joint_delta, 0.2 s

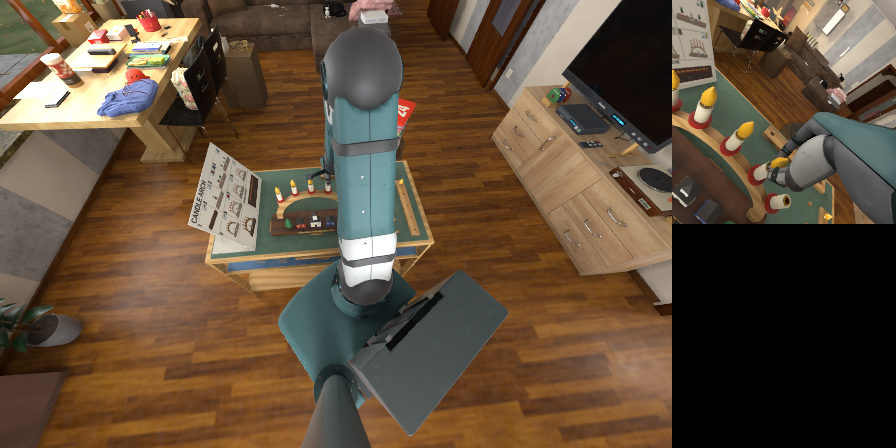R joints 30 22 134 -13 0, 461 -212 1041, 0 0 -100, 87 -50 0, 6, tips 15 31 125, 15 60 126, 7 45 71. Torso joints 775. Base. Camera -9 131 1709, 38 -31 -87, -63 -77 0

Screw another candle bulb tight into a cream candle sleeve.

R500500500500500505t500497499i500505500m500500500 B500500500
